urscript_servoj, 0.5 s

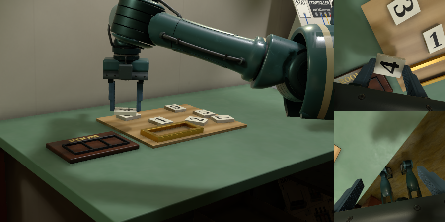R joints 132 10 -100 77 -50 97 -114, 416 4 281, 0 0 -100, 0 -100 0, 110. L joints -14 105 6 83 106 -83 -3, 385 574 72, 0 -1 -100, 5 -100 1, 55. Torso joints 259. Base. Camera -773 468 385, 96 0 -27, 1 -100 5
servoj([2.2956, 0.1665, -1.7433, 1.3393, -0.8665, 1.7009, -1.9852]) # right
rq_move(0) # right
servoj([-0.2497, 1.8383, 0.0992, 1.4456, 1.8573, -1.4501, -0.0488]) # left
rq_move(128) # left
set_torso([0.259])
set_base([0.000, 0.000, 0.0000])

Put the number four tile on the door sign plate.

servoj([2.2973, 0.1660, -1.7429, 1.3396, -0.8666, 1.7016, -1.9843]) # right
servoj([0.3253, 1.8616, -0.4949, 1.5190, 1.8621, -1.4407, -0.4837]) # left
rq_move(152) # left
set_base([0.000, 0.000, -0.0001])
